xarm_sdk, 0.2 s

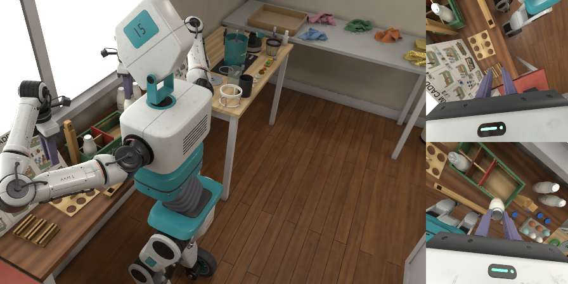R 382 -215 276, 2 -1 -100, 40 -91 2, 31. L 310 290 323, 0 0 -100, -96 28 0, 26. Base. Camera -527 883 1184, 31 -70 -64, -89 -45 6
right.set_servo_cartesian([382.4, -215.3, 276.0, 178.9, -0.6, 23.9])
right.set_gripper_position(206)
left.set_servo_cartesian([310.2, 289.9, 322.8, -179.9, 0.2, -106.0])
left.set_gripper_position(171)
base.move(0.0, 0.0, 0.0)

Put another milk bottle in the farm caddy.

right.set_servo_cartesian([400.2, -152.5, 275.9, 179.5, -1.0, 30.9])
right.set_gripper_position(141)
left.set_servo_cartesian([310.2, 290.1, 322.6, -179.9, 0.1, -106.0])
